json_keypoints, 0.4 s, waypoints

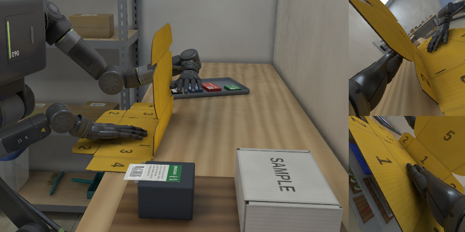R 395 -32 772, 25 24 -94, 67 66 34, 31, tips 56 104 74, 27 145 94, 4 155 98, -18 147 95, -40 123 85. L 550 195 875, 10 -50 -86, -17 84 -51, 28, tips 53 -105 73, 27 -144 97, 4 -153 102, -17 -145 97, -40 -123 85. Base. Camera 889 -1154 1302, -25 91 -32, 96 27 1
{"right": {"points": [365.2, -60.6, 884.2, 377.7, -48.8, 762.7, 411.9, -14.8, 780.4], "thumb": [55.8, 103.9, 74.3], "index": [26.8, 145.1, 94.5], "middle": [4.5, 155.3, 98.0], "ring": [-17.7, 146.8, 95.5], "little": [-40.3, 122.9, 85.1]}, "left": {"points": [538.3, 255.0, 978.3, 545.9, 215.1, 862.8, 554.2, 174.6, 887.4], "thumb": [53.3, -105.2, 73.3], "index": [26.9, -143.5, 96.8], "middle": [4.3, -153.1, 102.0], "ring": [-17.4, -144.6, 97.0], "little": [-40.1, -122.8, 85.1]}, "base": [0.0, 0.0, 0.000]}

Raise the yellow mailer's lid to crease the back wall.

{"right": {"points": [366.4, -59.4, 878.6, 380.2, -45.8, 758.8, 404.7, -21.5, 769.9], "thumb": [55.9, 104.2, 74.5], "index": [26.7, 141.5, 99.1], "middle": [2.4, 149.9, 105.3], "ring": [-17.7, 141.1, 101.8], "little": [-40.3, 122.8, 85.2]}, "left": {"points": [484.1, 243.5, 970.6, 490.2, 209.8, 852.9, 498.7, 166.5, 876.4], "thumb": [59.6, -103.0, 73.1], "middle": [4.3, -153.1, 101.5], "ring": [-17.4, -144.4, 97.2], "little": [-40.2, -122.8, 84.9]}, "base": [0.0, -0.1, 0.000]}
